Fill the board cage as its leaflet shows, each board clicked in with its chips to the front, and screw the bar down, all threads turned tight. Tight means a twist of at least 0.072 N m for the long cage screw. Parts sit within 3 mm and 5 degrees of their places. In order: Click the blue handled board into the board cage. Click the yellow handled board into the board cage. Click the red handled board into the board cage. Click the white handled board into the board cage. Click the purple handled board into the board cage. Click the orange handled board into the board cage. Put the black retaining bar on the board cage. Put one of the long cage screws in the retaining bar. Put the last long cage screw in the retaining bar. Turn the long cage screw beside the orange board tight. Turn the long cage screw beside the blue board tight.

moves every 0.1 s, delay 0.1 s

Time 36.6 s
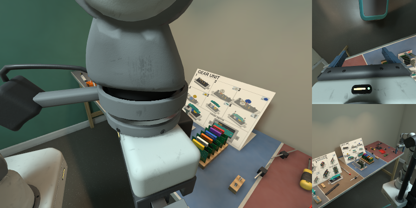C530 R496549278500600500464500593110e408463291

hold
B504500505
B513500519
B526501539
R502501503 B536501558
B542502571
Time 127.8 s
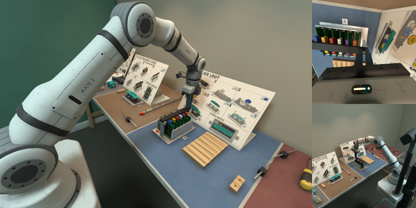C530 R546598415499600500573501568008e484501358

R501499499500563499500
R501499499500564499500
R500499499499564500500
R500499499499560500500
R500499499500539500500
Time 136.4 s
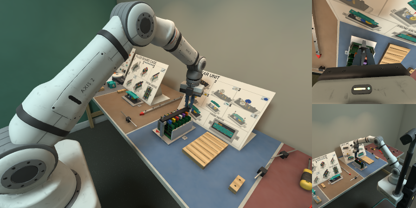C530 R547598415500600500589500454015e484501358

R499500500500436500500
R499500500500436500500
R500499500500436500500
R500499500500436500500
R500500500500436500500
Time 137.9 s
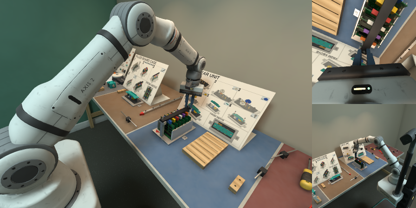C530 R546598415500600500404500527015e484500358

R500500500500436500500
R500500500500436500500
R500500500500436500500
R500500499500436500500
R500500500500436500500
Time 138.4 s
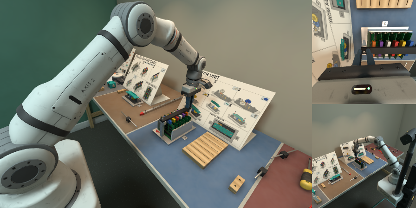C530 R547598415500600500434500425015e484501358

R500500500500436500500
R499499500500436500500
R499499499501441500486
R500500500501461500500
R500500500500484500500
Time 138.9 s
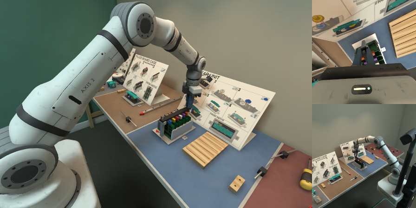C530 R546598415500600500537500407014e484501358

hold
R501500500500505500500
R501500500500525500500
R501500500500548500500
R501500500500561499500
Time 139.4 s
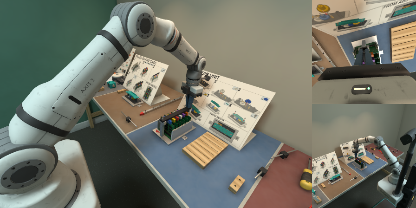C530 R546598415499600500539500408008e484501358

R501500499500564499500
R501500499500565500500
R501500499500565500500
R501500499499565500500
R501500499499564500500
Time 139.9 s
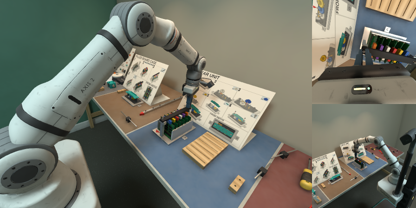C530 R546598415500600501436500423008e484500358

R500500499500564500500
R500500499500564500500
R500500499500565500500
R500500499499565500500
R500500499500564501500
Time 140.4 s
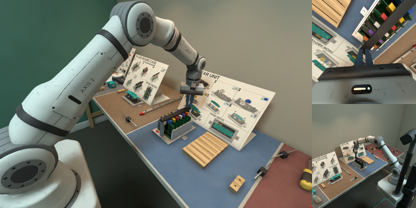C530 R546598415500600500403500525008e484500358

R500500499500563501500
R500500499500564500500
R500500499499564500500
R500500499500564500500
R500500499500564500500
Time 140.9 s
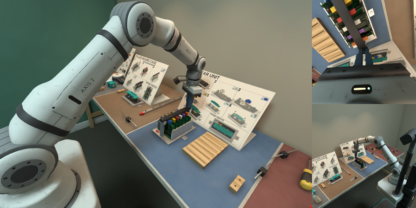C530 R546598415500600500481500598008e484500358

R500500499500564500500
R500500499500564500500
R500500500500564500500
R500501500500564500500
R500501500500564500500
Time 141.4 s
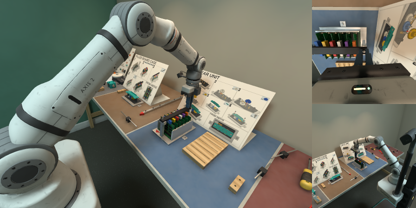C530 R546598415500600500580500560008e484500358

R500501500500564501500
R500501500500564501500
R500501500500559500500
R500501500499539500500
hold
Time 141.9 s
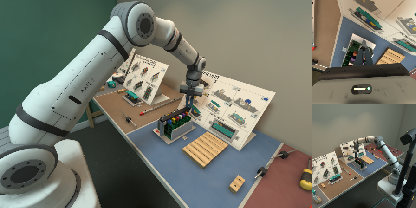C530 R546598415500600500589500455008e484501358

R500500500500503500500
hold
hold
R500500500500499500510
R500500500500500500508
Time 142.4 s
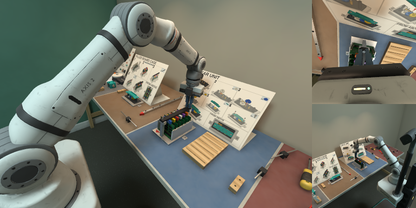C530 R546598415500600500582500443008e484501358

R500500500500500500500
hold
R500500500500496500500
R500500500500475500500
R500500499500452500500
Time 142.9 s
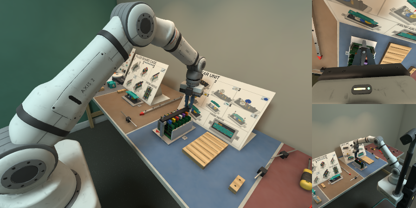C530 R546598415500600500585500447016e484501358

R500500499500439500500
R500499500500436500500
R500499500500436500500
R500500500501436500500
R500500500501436500500
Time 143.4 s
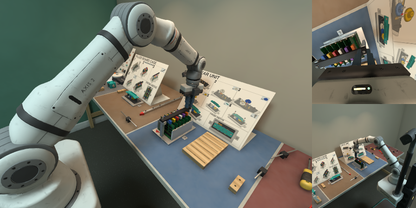C530 R546598415500600500587500549016e484501358

R500499500500436500500
R500499500500436500500
R500500500500436500500
R500500499500437500500
R500500500500437500500
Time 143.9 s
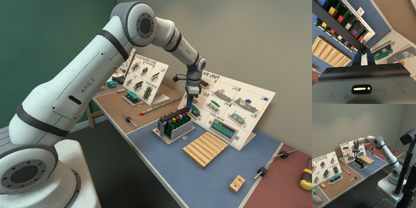C530 R547598415500600500494500600016e484501358

R499499500500436500500
R500499500500436500500
R500500500500436500500
R500500500500436500500
R500500500500436500500
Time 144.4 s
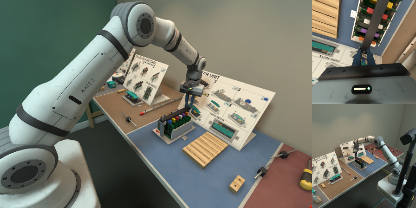C530 R546598415500600500407500538016e484501358

R500499500500436500500
R500499500500436500500
R499500499500440500500
R499501499500461500500
R500501500500484500485
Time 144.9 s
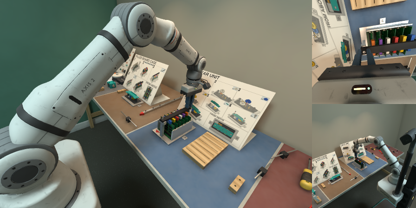C530 R546598415500600500423500436016e484501358

R500501500
R500501500
hold
hold
hold
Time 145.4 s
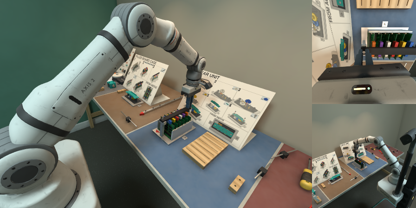C530 R546598415500600500427500432008e484501358

R500500500501504500500
R500500500500525500500
R500500500500548500500
R500500500500561500500
R500500500500564500500
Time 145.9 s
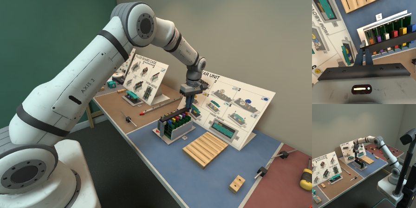C530 R546598415500600500405500470008e484501358

R500500500500564500500
R500500500500564500500
R500500500500564500500
R501501500500564500500
R501501500500564500500
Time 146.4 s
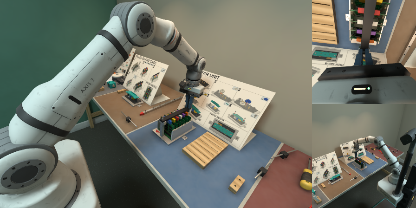C530 R546598415500600500432500573008e484501358

R501501500500564500500
R501501500500564500500
R501501500500564500500
R501501499500564500500
R500501499500564500500
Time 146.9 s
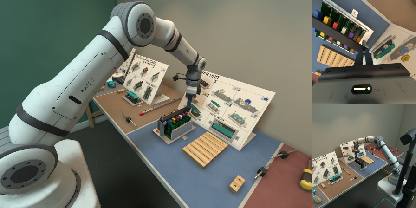C530 R546598415500600500536500593008e484501358

R499501500500564500500
R499501500500564500500
R500501500500564500500
R500501500500564500500
R500501500500564500500
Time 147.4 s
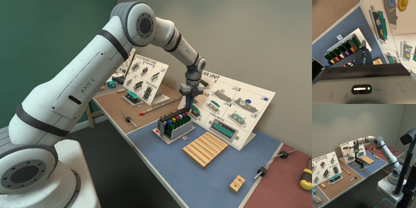C530 R546598415500600500600500508008e484501358

R500501501500560500500
R500501500500540500500
hold
R500501500500503500500
hold
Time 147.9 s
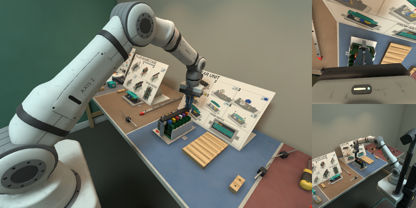C530 R546598415500600500582500443008e484501358

R500501500500500500510
R500501500500500500508
hold
hold
R500499500
R500493500
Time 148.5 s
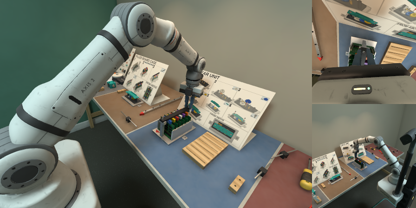C530 R546598415500600500582500443015e484501358

R500485499500497500500
R497480497500483500500
R493480494500468500500
R489487491500453500500
R488494490500444500500
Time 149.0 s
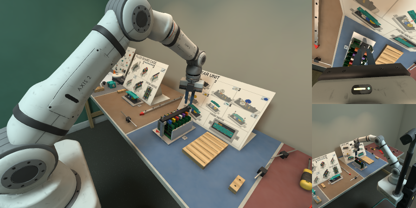C530 R545591414500600500595500470015e482497356

R487499489500440500500
R487500490500439500500
R487500489500439500500
R487500489500439500500
R487500489500438500500
